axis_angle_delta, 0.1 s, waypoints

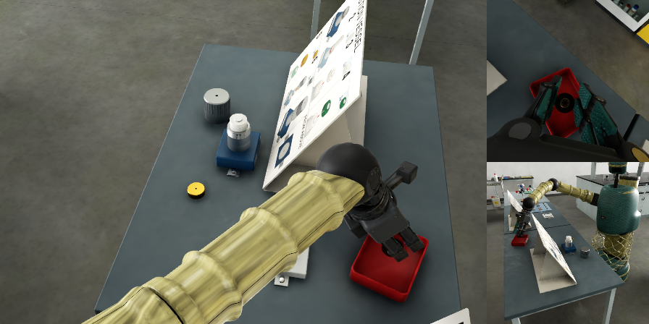R 1055 -138 80, 54 4 -84, 9 -100 0, 33. Base. Camera 692 -586 794, 15 68 -72, 98 -22 0

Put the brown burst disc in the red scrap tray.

position: -0.2 0.2 -3.8; rotation: 0.54 0.84 -0.04 0.1; gripper: 2.3
base: 0.0 0.0 0.0
